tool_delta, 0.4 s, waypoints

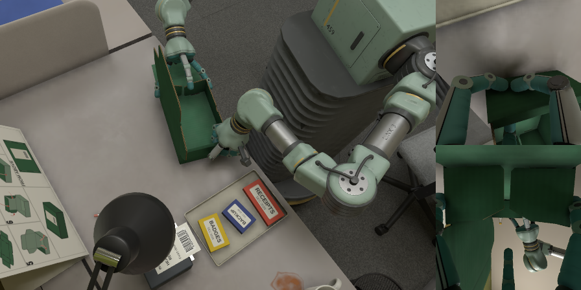R 14 827 585, 26 41 -88, 89 -45 5, 142, tips 0 -96 138, 79 49 140, -53 31 148. L 115 882 408, -26 96 -9, -63 -23 -74, 12, tips 0 13 129, 10 -4 131, -18 -7 130. Base. Camera 1660, 12 89 44, 99 -13 0

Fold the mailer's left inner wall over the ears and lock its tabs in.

R499501502500499500499t500504502i496494504m494504499 L497500494500500501488t499492494i491494496m520513481 B500500500
